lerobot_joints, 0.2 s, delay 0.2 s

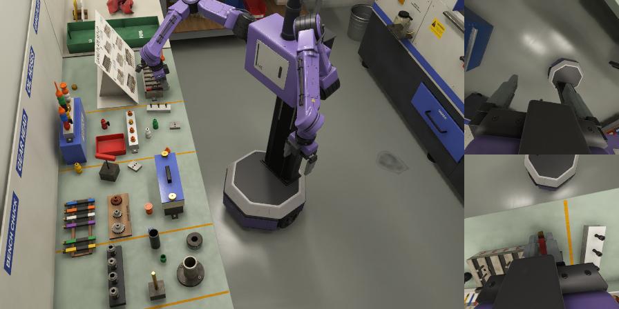R joints 116 72 47 101 -45 -97 -103, 430 -385 51, -23 11 -97, 42 91 0, 21. L joints 161 -14 -43 116 47 -72 -33, 380 430 245, 0 0 -100, 0 -100 0, 94. Torso joints 772. Base. Camera 1179 950 1351, -44 -47 -76, -78 62 6
{"right_j1.pos": 116.2, "right_j2.pos": 72.0, "right_j3.pos": 47.2, "right_j4.pos": 100.8, "right_j5.pos": -44.6, "right_j6.pos": -97.1, "right_j7.pos": -103.2, "right_grip.pos": 23, "left_j1.pos": 160.9, "left_j2.pos": -14.4, "left_j3.pos": -42.7, "left_j4.pos": 116.3, "left_j5.pos": 46.7, "left_j6.pos": -72.3, "left_j7.pos": -32.7, "left_grip.pos": 100, "t1.pos": 772.4, "forward.pos": 0.0, "left.pos": 0.0, "turn_left.pos": 0.0}

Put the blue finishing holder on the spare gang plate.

{"right_j1.pos": 120.0, "right_j2.pos": 73.0, "right_j3.pos": 47.4, "right_j4.pos": 101.8, "right_j5.pos": -41.5, "right_j6.pos": -102.0, "right_j7.pos": -100.2, "right_grip.pos": 23, "left_j1.pos": 161.0, "left_j2.pos": -14.3, "left_j3.pos": -42.8, "left_j4.pos": 116.4, "left_j5.pos": 46.7, "left_j6.pos": -72.3, "left_j7.pos": -32.8, "left_grip.pos": 100, "t1.pos": 772.4, "forward.pos": 0.0, "left.pos": 0.0, "turn_left.pos": 0.0}
